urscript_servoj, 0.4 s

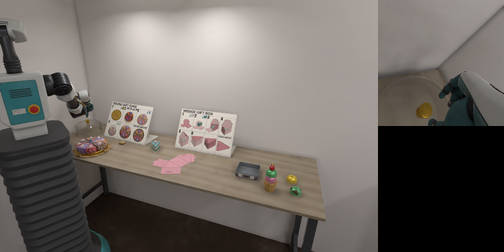R joints 42 18 56 6 -62 11, 632 -431 166, 0 0 -100, 94 -35 0, 26, tips 16 18 124, 15 75 126, 6 43 74, -10 40 66, -21 39 60. Torso joints 460. Base. Camera -1393 18 789, 75 -56 -36, -60 -80 -1
servoj([0.7250, 0.3166, 0.9828, 0.1128, -1.0871, 0.1997])
rq_move(185)
set_thumb([0.016, 0.018, 0.124])
set_index([0.015, 0.075, 0.126])
set_middle([0.006, 0.043, 0.074])
set_ring([-0.010, 0.040, 0.066])
set_little([-0.021, 0.039, 0.060])
set_torso([0.460])
set_base([0.000, 0.000, 0.0000])

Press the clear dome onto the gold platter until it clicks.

servoj([0.7247, 0.2924, 0.8840, 0.0976, -0.9876, 0.1941])
set_index([0.016, 0.075, 0.125])
set_base([0.000, 0.000, 0.0001])
